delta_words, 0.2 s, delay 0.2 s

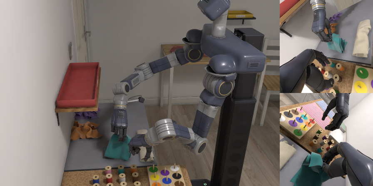R -85 819 1164, -11 99 -5, 9 -4 -99, 0, tips 17 43 122, 23 59 125, 7 55 124, -10 43 56, -22 42 51. L 5 801 1011, -7 100 6, 76 10 -64, 44, tips 15 -17 124, 24 -77 125, 7 -77 125, -10 -40 66, -21 -39 59. Base. Camera 942, 0 44 90, 100 0 0

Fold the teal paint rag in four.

R right 1 down 16 near 12 tipaway 0t500514494i499490497m499492496r500500500l501500500 L right 0 open 1t500501500i500501500m500501500r500500500l500500500 B500500500
